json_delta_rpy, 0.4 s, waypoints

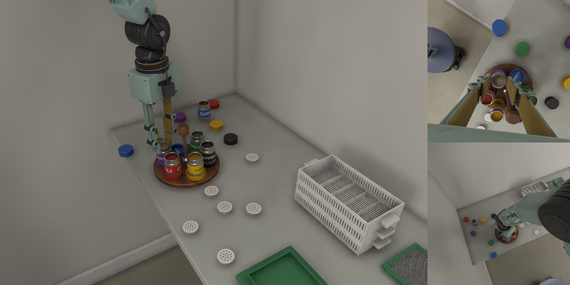R 697 261 102, 0 0 -100, 92 39 0, 48. Camera 406 -578 694, 40 72 -57, 86 -50 -3

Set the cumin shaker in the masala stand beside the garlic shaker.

{"arm": {"position": {"x": -0.1, "y": 0.9, "z": 6.4}, "rotation": {"roll": 0.0, "pitch": -0.1, "yaw": 0.0}, "grip": 0.32}}
